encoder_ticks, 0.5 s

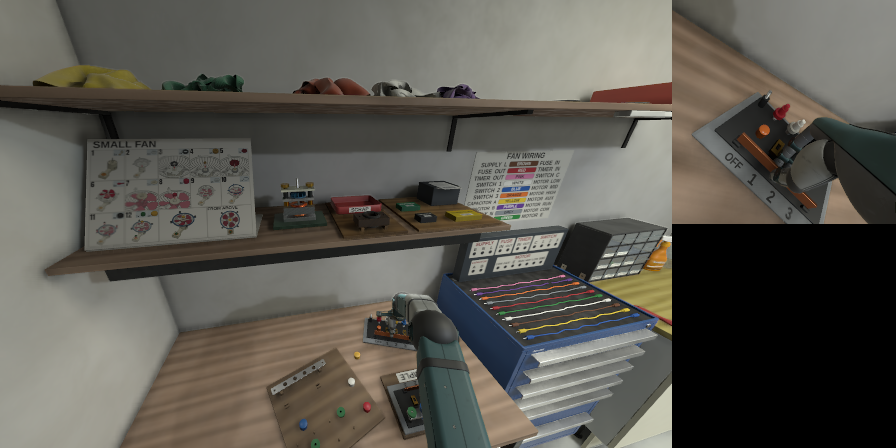R joints 10 68 60 29 1, 746 -105 46, -23 5 -97, 95 -18 -24, 0, tips 15 40 124, 21 54 126, 4 54 125. Torso joints 704. Base. Camera 33 169 872, 92 -4 -39, -4 -100 0
2162,2818,2728,2382,2059,0,15,40,124,21,54,126,4,54,125,704,0,0,2048

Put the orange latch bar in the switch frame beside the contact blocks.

2165,2827,2721,2380,2056,0,16,54,118,20,43,121,4,49,123,704,0,0,2048
